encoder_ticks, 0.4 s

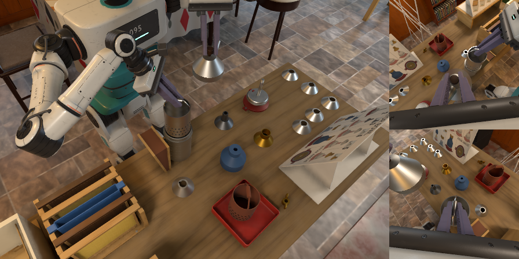R joints 86 38 -59 131 -96 91 59, 390 -44 305, 36 39 -85, 55 -82 -15, 13. L joints 98 47 -48 128 -78 99 44, 373 117 400, 41 -36 -84, -65 -76 0, 23. Torso joints 380. Base. Camera 824 -438 958, -39 44 -81, 72 70 3
3029,2481,1381,3535,961,3080,2717,13,3162,2585,1503,3502,1161,3178,2544,23,380,0,0,2048

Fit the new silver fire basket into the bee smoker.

2964,2503,1340,3569,882,3041,2714,0,3163,2585,1503,3502,1161,3179,2544,1,380,0,0,2048
